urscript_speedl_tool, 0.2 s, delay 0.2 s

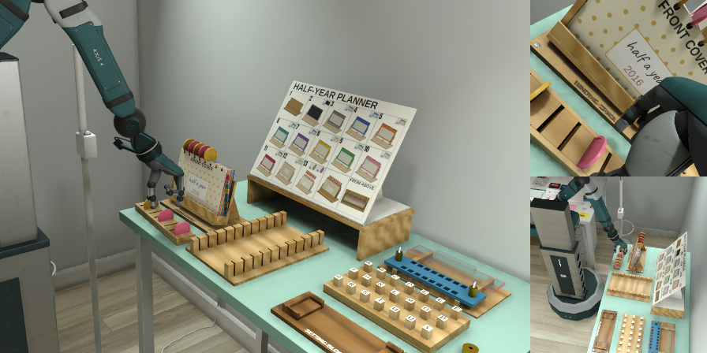R -229 534 1235, -3 98 -19, 80 14 59, 35, tips 15 12 124, 15 81 125, 6 43 74. Base. Camera 603, 2 34 94, 100 -5 0

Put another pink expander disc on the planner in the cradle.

speedl(in_tool([0.011, 0.006, 0.044, 0.00, 0.00, 0.00]), a=5)
rq_move(162)
set_thumb([0.000, 0.000, 0.000])
set_index([0.000, 0.000, 0.000])
set_middle([0.000, 0.000, 0.000])
set_base([0.000, 0.000, 0.00])
